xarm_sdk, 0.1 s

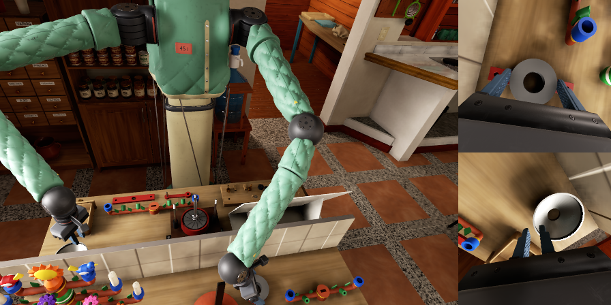R 635 -473 87, 0 0 -100, 86 -50 0, 20. L 887 131 24, 0 50 -86, 100 0 0, 92. Base. Camera 1236 -127 975, -73 21 -65, 21 97 9
right.set_servo_cartesian([634.5, -473.0, 86.7, 179.9, 0.0, 59.7])
right.set_gripper_position(154)
left.set_servo_cartesian([887.3, 130.6, 24.3, -179.9, -30.2, 90.1])
left.set_gripper_position(709)
base.move(0.0, 0.0, 0.0)

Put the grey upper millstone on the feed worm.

right.set_servo_cartesian([634.6, -473.0, 86.6, 179.9, 0.1, 59.7])
left.set_servo_cartesian([886.9, 130.6, 33.5, -179.9, -30.2, 90.0])
left.set_gripper_position(623)
